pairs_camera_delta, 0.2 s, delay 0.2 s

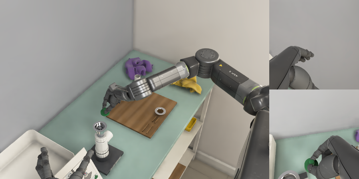R -122 81 1243, -48 77 43, -38 -62 69, 2, tips 15 35 124, 16 58 126, 6 45 63, -10 43 56, -22 42 51. L -172 163 750, 2 -78 62, 100 3 0, 96, tips 15 12 123, 21 -106 124, 4 -106 125, -13 -107 122, -28 -104 102. Base. Camera 1142, 2 -75 -66

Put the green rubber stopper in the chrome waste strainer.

R: position x=-19 y=+34 z=-54 rotation rx=-0.2 ry=-1.4 rz=-1.0 grip=-2 thumb thumb_x=+1 thumb_y=+12 thumb_z=-4 index index_x=+2 index_y=-12 index_z=-4 middle middle_x=+0 middle_y=+0 middle_z=+0 ring ring_x=+0 ring_y=+0 ring_z=+0 little little_x=+0 little_y=+0 little_z=+0 | L: position x=+0 y=+0 z=-2 rotation rx=+0.1 ry=-0.2 rz=+0.1
